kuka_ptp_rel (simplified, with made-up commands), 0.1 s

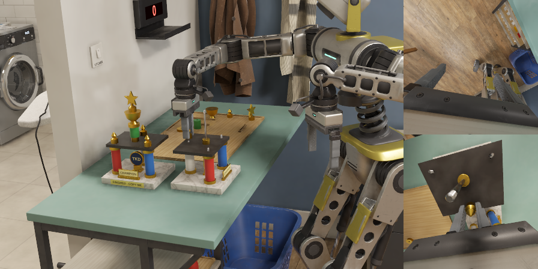R joints 86 25 -87 72 -94 90 -96, 538 -131 159, 0 0 -100, 59 81 0, 23. L joints 122 88 -111 128 97 -98 40, 308 351 229, 0 0 -100, 0 -100 0, 110. Torso joints 414. Base. Camera 937 1616 793, -23 -91 -34, -96 26 -5

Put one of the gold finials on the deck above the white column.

R: PTP_REL {A1 -0.25, A2 -0.04, A3 -0.11, A4 -0.18, A5 -0.15, A6 -0.28, A7 -0.13}
R: GRIP(0.0)
